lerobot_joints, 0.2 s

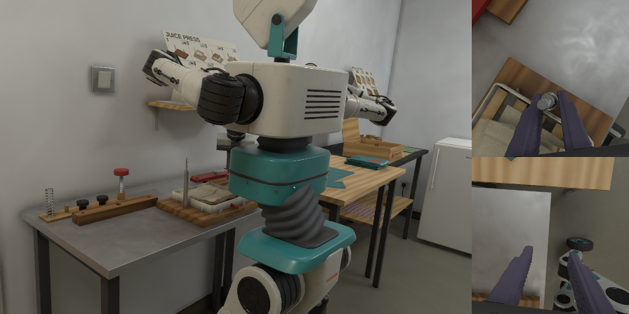R joints 122 106 -95 134 -77 114 -57, 235 -419 237, 0 0 -100, -100 3 0, 50. L joints 103 -8 -111 102 -102 56 -113, 351 -158 101, 23 -26 -94, -75 -66 0, 22. Torso joints 360. Base. Camera -505 806 450, 65 -73 -21, -74 -67 7
{"right_j1.pos": 121.6, "right_j2.pos": 106.1, "right_j3.pos": -94.6, "right_j4.pos": 134.3, "right_j5.pos": -77.1, "right_j6.pos": 114.5, "right_j7.pos": -56.6, "right_grip.pos": 39, "left_j1.pos": 102.5, "left_j2.pos": -8.2, "left_j3.pos": -110.5, "left_j4.pos": 101.6, "left_j5.pos": -101.6, "left_j6.pos": 56.5, "left_j7.pos": -112.8, "left_grip.pos": 17, "t1.pos": 360.0, "forward.pos": 0.0, "left.pos": 0.0, "turn_left.pos": 0.0}

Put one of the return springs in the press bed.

{"right_j1.pos": 121.6, "right_j2.pos": 106.0, "right_j3.pos": -94.6, "right_j4.pos": 134.3, "right_j5.pos": -77.1, "right_j6.pos": 114.5, "right_j7.pos": -56.6, "right_grip.pos": 39, "left_j1.pos": 102.5, "left_j2.pos": -8.2, "left_j3.pos": -110.6, "left_j4.pos": 101.6, "left_j5.pos": -101.7, "left_j6.pos": 56.5, "left_j7.pos": -112.6, "left_grip.pos": 28, "t1.pos": 360.0, "forward.pos": 0.0, "left.pos": 0.0, "turn_left.pos": 0.0}
